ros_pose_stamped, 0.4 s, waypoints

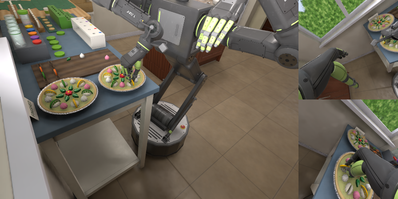R 421 70 920, 4 1 -100, 96 -29 3, 0, tips 15 37 125, 17 52 126, 7 45 63, -10 42 56, -22 42 51. L 297 308 1145, 0 0 -100, -100 0 0, 96, tips 15 12 123, 21 -106 124, 4 -106 125, -13 -107 122, -28 -104 102. Base. Camera 809 503 1339, -57 -47 -68, -69 72 8
right_pose: {position: {x: 0.4205, y: 0.0699, z: 0.9201}, orientation: {x: 0.802, y: 0.597, z: 0.019, w: 0.007}}
right_gripper: {position: 0.0000}
right_thumb: {thumb_x: 0.0151, thumb_y: 0.0365, thumb_z: 0.1245}
right_index: {index_x: 0.0171, index_y: 0.0519, index_z: 0.1258}
right_middle: {middle_x: 0.0065, middle_y: 0.0448, middle_z: 0.0627}
right_ring: {ring_x: -0.0099, ring_y: 0.0424, ring_z: 0.0560}
right_little: {little_x: -0.0219, little_y: 0.0418, little_z: 0.0508}
left_pose: {position: {x: 0.2970, y: 0.3080, z: 1.1453}, orientation: {x: 0.707, y: -0.707, z: 0.000, w: 0.001}}
left_gripper: {position: 0.0960}
left_thumb: {thumb_x: 0.0151, thumb_y: 0.0120, thumb_z: 0.1231}
left_index: {index_x: 0.0211, index_y: -0.1057, index_z: 0.1242}
left_middle: {middle_x: 0.0040, middle_y: -0.1062, middle_z: 0.1253}
left_ring: {ring_x: -0.0125, ring_y: -0.1069, ring_z: 0.1215}
left_little: {little_x: -0.0281, little_y: -0.1044, little_z: 0.1022}
base: {forward: 0.0000, left: 0.0000, turn_left: 0.000}

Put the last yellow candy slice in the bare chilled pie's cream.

right_pose: {position: {x: 0.4191, y: 0.0686, z: 0.9141}, orientation: {x: 0.801, y: 0.598, z: 0.016, w: 0.006}}
right_thumb: {thumb_x: 0.0180, thumb_y: 0.0492, thumb_z: 0.1197}
right_index: {index_x: 0.0183, index_y: 0.0408, index_z: 0.1218}
right_middle: {middle_x: 0.0066, middle_y: 0.0448, middle_z: 0.0626}
right_ring: {ring_x: -0.0100, ring_y: 0.0425, ring_z: 0.0559}
right_little: {little_x: -0.0212, little_y: 0.0410, little_z: 0.0514}
left_pose: {position: {x: 0.2970, y: 0.3076, z: 1.1456}, orientation: {x: 0.707, y: -0.707, z: 0.000, w: 0.000}}
base: {forward: -0.0007, left: 0.0000, turn_left: 0.000}
